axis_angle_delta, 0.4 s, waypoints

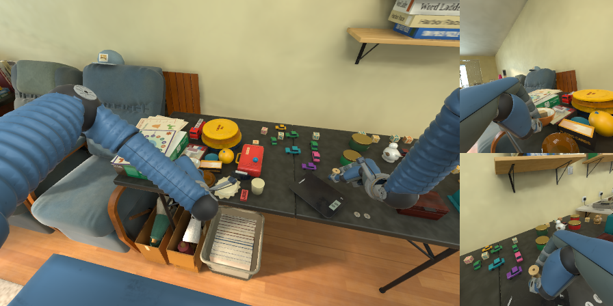R 780 -312 126, 44 49 -75, 75 -66 1, 11, tips 26 49 197, 29 99 200, 11 73 101, -19 69 90. L 657 313 127, 61 19 -77, -38 -78 -50, 0, tips 26 -64 197, 31 -88 200, 11 -72 101, -19 -69 90. Camera 104 20 765, 74 16 -66, 21 -98 0

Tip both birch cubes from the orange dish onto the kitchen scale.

right position: -2.6 -8.2 2.7; rotation: 0.02 0.06 1.00 6.7; gripper: 0.0; thumb: 0.2 2.0 -0.6; index: 0.3 -2.1 -0.7; middle: 0.0 0.0 0.0; ring: 0.0 0.0 0.0
left position: -0.9 -11.4 0.6; rotation: 0.01 -0.10 -0.99 14.4; thumb: 0.2 -1.8 -0.6; index: 0.3 2.1 -0.8; middle: 0.0 0.1 0.0; ring: 0.0 0.0 0.0
